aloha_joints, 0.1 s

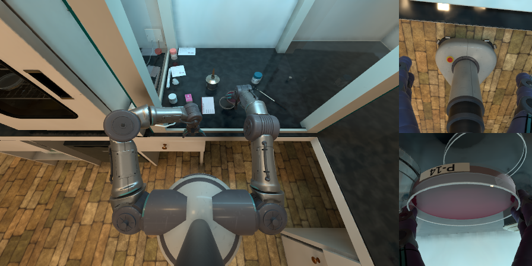R joints 113 2 4 47 -10 -32 -84, 562 -191 70, 57 -2 -82, 3 100 0, 82, tips 0 -49 97, 8 45 97, -8 44 97. L joints 122 13 59 97 121 67 -21, 325 28 74, 0 0 -100, 0 -100 0, 83, tips 0 50 96, 8 -49 97, -8 -49 97. Torso joints 173. Camera 44 0 643, 46 0 -89, 0 -100 0
[2.129, 0.220, 1.035, 1.692, 2.110, 1.166, -0.361, 1.00, 0.000, 0.050, 0.096, 0.008, -0.049, 0.097, -0.008, -0.049, 0.097, 1.975, 0.039, 0.078, 0.817, -0.169, -0.552, -1.458, 0.98, 0.000, -0.049, 0.097, 0.008, 0.045, 0.097, -0.008, 0.044, 0.097, 0.173]

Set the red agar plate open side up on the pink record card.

[2.130, 0.220, 1.035, 1.693, 2.110, 1.166, -0.361, 1.00, 0.000, 0.050, 0.096, 0.008, -0.049, 0.097, -0.008, -0.049, 0.097, 1.974, -0.053, 0.100, 0.820, -0.170, -0.549, -1.428, 0.80, 0.000, -0.036, 0.101, 0.008, 0.034, 0.099, -0.008, 0.036, 0.098, 0.173]
